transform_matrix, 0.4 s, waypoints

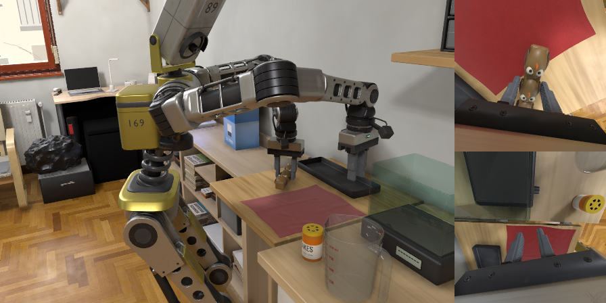R 516 -221 165, -1 0 -100, -78 -63 1, 28. L 374 44 63, 0 1 -100, -90 43 0, 41. Base. Camera 175 -1191 568, 1 95 -32, 100 -2 -4
right matrix: 0.627 -0.779 -0.008 0.516 -0.779 -0.627 -0.002 -0.221 -0.003 0.008 -1.000 0.165; gripper: 0.028
left matrix: -0.427 -0.904 -0.003 0.374 -0.904 0.427 0.005 0.044 -0.004 0.005 -1.000 0.063; gripper: 0.041
base: 0.000 0.000 0.000

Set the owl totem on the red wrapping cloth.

right matrix: 0.395 -0.919 0.001 0.573 -0.919 -0.395 -0.002 -0.160 0.002 0.000 -1.000 0.144; gripper: 0.018
left matrix: -0.084 -0.996 0.002 0.396 -0.996 0.084 0.002 -0.006 -0.002 -0.001 -1.000 0.059; gripper: 0.031
